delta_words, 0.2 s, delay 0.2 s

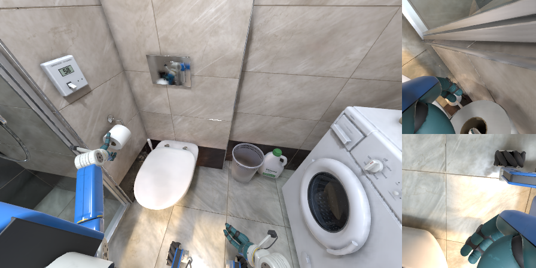R 120 739 177, -65 16 74, 8 99 -15, 29, tips 15 25 124, 21 69 125, 4 69 125. L -478 560 525, -4 4 100, 25 -97 4, 96, tips 15 29 113, 21 -122 113, 4 -122 115. Base. Head 10 43. Camera 1218, 0 68 73, 100 0 0

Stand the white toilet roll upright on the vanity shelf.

R right 0 open 1t500499500m500500500 L right 5 down 1 away 27 tipaway 0t500500501i500500500m500500500 B500500500 E501500
